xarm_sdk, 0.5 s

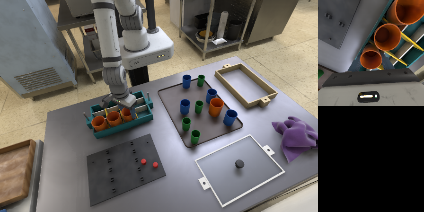R 494 -175 66, 1 0 -100, -79 -61 -1, 57. Base. Camera 990 -162 649, -62 17 -76, 35 93 -7
arm.set_servo_cartesian([493.9, -175.2, 66.0, -179.6, -0.2, -52.1])
arm.set_gripper_position(438)
base.move(0.0, 0.0, 0.0)

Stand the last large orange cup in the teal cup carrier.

arm.set_servo_cartesian([494.1, -175.2, 77.8, -179.5, -0.2, -52.0])
arm.set_gripper_position(554)
base.move(0.1, 0.0, 0.0)
